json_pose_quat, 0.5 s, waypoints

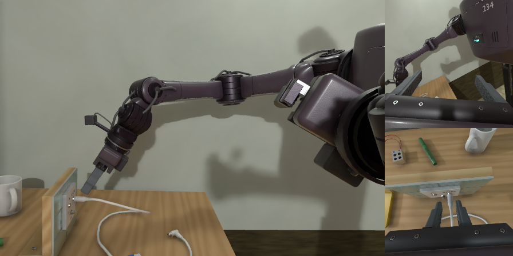R 649 -353 932, 51 -6 -86, -13 -99 0, 27. L 359 106 1174, -41 -91 -9, -81 40 -43, 110. Base. Camera 607 393 1213, -27 -95 -16, -96 27 8
{"right": {"position": [0.649, -0.353, 0.932], "rotation": [0.016, 0.962, -0.061, 0.266], "gripper": 0.027}, "left": {"position": [0.359, 0.106, 1.174], "rotation": [0.471, 0.255, -0.693, 0.483], "gripper": 0.110}, "base": [0.000, 0.000, 0.000]}

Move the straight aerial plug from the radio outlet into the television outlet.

{"right": {"position": [0.662, -0.358, 0.896], "rotation": [0.018, 0.962, -0.060, 0.266]}, "left": {"position": [0.359, 0.105, 1.174], "rotation": [0.470, 0.256, -0.694, 0.481]}}
